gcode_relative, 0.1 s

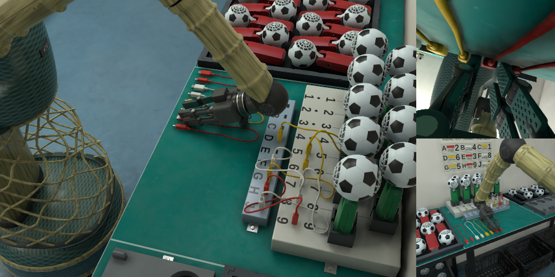R 633 -173 30, -90 18 -41, -19 -98 0, 24. Camera 798 -1071 889, -9 68 -73, 100 8 -5

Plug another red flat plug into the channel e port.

G91 G1 X-0.4 Y0.7 Z0.0 A0.1 B0.1 C0.0 S13.9
